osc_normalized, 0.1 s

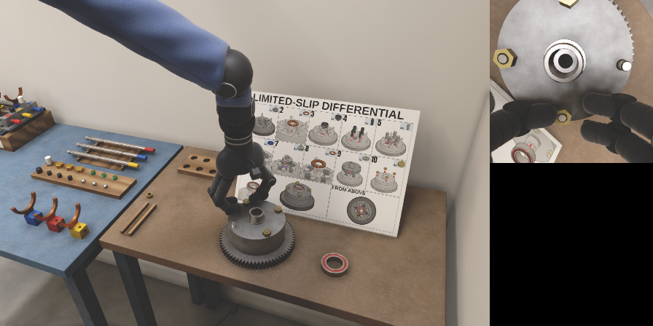R 611 -718 879, 1 -1 -100, -17 98 -1, 23, tips 0 -26 160, 15 20 160, -15 20 160. Base. Camera -131 -587 1524, 81 -15 -57, -22 -97 -6

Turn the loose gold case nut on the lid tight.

[0.061, 0.011, -0.003, 0.000, 0.000, 0.000, 0.76, 0.000, 0.008, -0.001, 0.000, 0.000, 0.000, 0.000, 0.000, 0.000, 0.000, 0.000, 0.000]
